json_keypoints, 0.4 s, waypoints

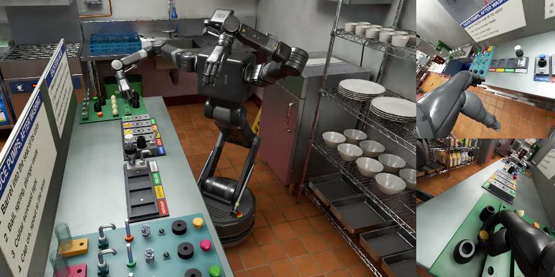R 178 -555 931, -17 15 -97, 65 76 1, 19, tips 15 30 124, 24 65 125, 7 64 125, -10 40 65, -22 39 59. L 436 165 1275, 0 0 -100, -100 0 0, 96, tips 15 12 123, 21 -106 124, 4 -106 125, -13 -107 122, -28 -104 102. Base. Camera 1510 761 1705, -75 -43 -50, -50 86 2
{"right": {"points": [198.3, -572.8, 1047.4, 165.1, -569.6, 930.4, 190.6, -539.5, 930.7], "thumb": [14.9, 30.2, 124.1], "index": [23.6, 64.9, 125.4], "middle": [6.5, 64.5, 125.2], "ring": [-9.6, 40.0, 64.9], "little": [-21.6, 39.5, 58.5]}, "left": {"points": [436.2, 164.9, 1395.0, 378.2, 164.8, 1275.0, 494.2, 164.8, 1275.0], "thumb": [15.0, 12.0, 123.1], "index": [21.1, -105.6, 124.2], "middle": [4.0, -106.2, 125.3], "ring": [-12.5, -106.9, 121.5], "little": [-28.1, -104.4, 102.2]}, "base": [0.0, 0.0, 0.000]}

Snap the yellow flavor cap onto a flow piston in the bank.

{"right": {"points": [198.3, -573.3, 1069.4, 170.3, -563.9, 952.5, 185.4, -546.0, 952.6], "thumb": [16.7, 46.8, 118.8], "index": [22.9, 55.6, 122.2], "middle": [5.5, 57.5, 121.8], "ring": [-9.6, 40.0, 60.4], "little": [-20.0, 39.5, 54.7]}, "left": {"points": [436.4, 164.8, 1395.0, 378.3, 164.7, 1275.0, 494.3, 164.7, 1274.9]}, "base": [0.2, 0.0, 0.000]}
